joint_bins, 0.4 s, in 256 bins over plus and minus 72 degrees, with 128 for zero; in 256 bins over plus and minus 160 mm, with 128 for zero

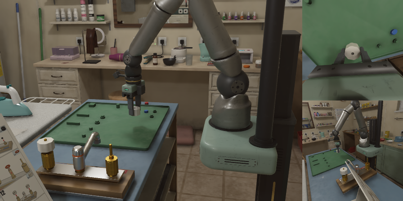R joints -20 19 -27 126 14 37 -3, 433 -27 74, 0 0 -100, -24 -97 0, 45. Torso joints 526. Base. Camera 48 1176 538, 24 -92 -32, -97 -24 -3

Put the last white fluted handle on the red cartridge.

115 122 137 129 119 132 128 81 128 128 128 128
